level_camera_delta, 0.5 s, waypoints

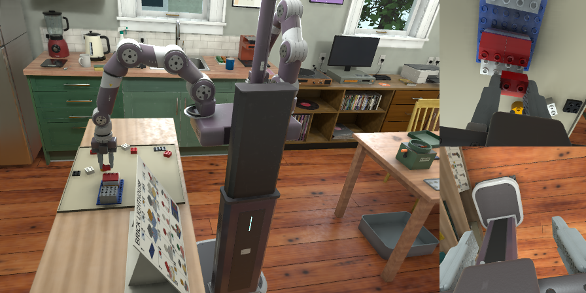R 237 563 1558, 0 100 0, 96 0 28, 94. L -418 765 1116, -1 100 0, -98 -1 -19, 30. Base. Camera 866, 4 50 87, 100 -8 0

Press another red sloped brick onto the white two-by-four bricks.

R501500500 L502506500500500500470 B500500500
